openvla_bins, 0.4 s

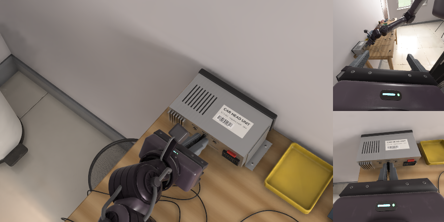R 62 60 886, 53 -28 80, 78 53 -33, 7. L -457 -6 696, 85 52 0, -51 84 -17, 110. Camera 1661, -3 -49 -87

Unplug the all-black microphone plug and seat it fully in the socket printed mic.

126 130 127 128 128 128 0 128 127 129 128 128 128 255
